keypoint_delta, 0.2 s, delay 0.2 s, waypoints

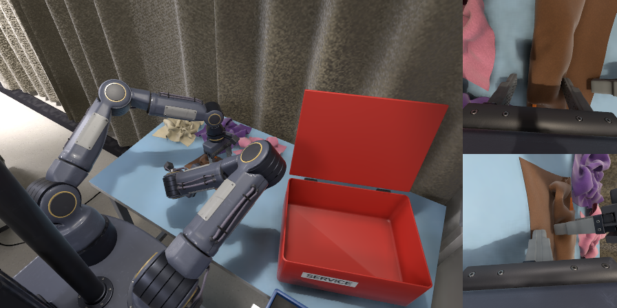R -98 850 702, 31 67 68, 47 -73 50, 0. L -36 848 775, 12 99 -12, -69 0 -73, 72. Base. Camera 868, 0 72 70, 100 0 0

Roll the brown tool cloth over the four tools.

R501503501497504496501497500 L499500500500501502500500502 B500500500
